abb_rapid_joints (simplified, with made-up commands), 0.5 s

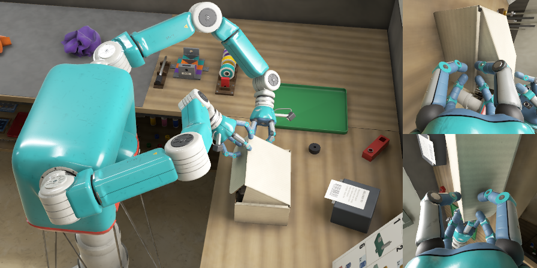R joints 110 7 -88 89 62 -81 -25, 459 120 150, 68 4 -74, -53 72 -45, 42, tips 0 -29 121, 28 0 120, 0 26 121, -33 0 121. L joints 101 54 -137 81 -152 -55 97, 511 193 79, -2 -85 -53, 70 -39 60, 21, tips 0 20 121, 15 0 120, 0 -14 120, -23 0 122. Torso joints 419. Base. Camera 487 -1188 1454, -8 72 -69, 99 11 -1
T_ROB_R: MoveAbsJ [109.9,7.3,-87.9,88.5,62.2,-81.2,-25.3], v10, fine, tool0;
T_ROB_R: g_MoveTo 41.8;
T_ROB_R: Set_thumb [0.0,-29.5,121.0];
T_ROB_R: Set_index [27.7,0.0,120.3];
T_ROB_R: Set_middle [0.0,25.7,120.5];
T_ROB_R: Set_ring [-33.0,0.0,121.4];
T_ROB_L: MoveAbsJ [101.4,53.8,-137.2,80.8,-152.1,-54.6,97.2], v10, fine, tool0;
T_ROB_L: g_MoveTo 21.5;
T_ROB_L: Set_thumb [0.0,20.4,121.4];
T_ROB_L: Set_index [15.1,0.0,119.9];
T_ROB_L: Set_middle [0.0,-14.5,119.9];
T_ROB_L: Set_ring [-22.7,0.0,121.8];
Set_torso [418.6];
Set_base [0.0,0.0,0.0];

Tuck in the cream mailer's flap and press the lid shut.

T_ROB_R: MoveAbsJ [110.1,7.9,-87.0,85.8,64.2,-80.4,-29.6], v30, fine, tool0;
T_ROB_R: g_MoveTo 64.3;
T_ROB_R: Set_thumb [0.0,-38.7,123.0];
T_ROB_R: Set_index [44.4,0.0,124.2];
T_ROB_R: Set_middle [0.0,38.6,122.8];
T_ROB_R: Set_ring [-39.2,0.0,122.9];
T_ROB_L: MoveAbsJ [101.2,53.6,-137.5,80.8,-152.5,-54.2,97.0], v10, fine, tool0;
T_ROB_L: g_MoveTo 18.9;
T_ROB_L: Set_thumb [0.0,18.2,120.7];
T_ROB_L: Set_index [14.7,0.0,119.8];
T_ROB_L: Set_middle [0.0,-14.1,119.8];
T_ROB_L: Set_ring [-16.6,0.0,120.2];
Set_base [0.1,0.0,0.0];
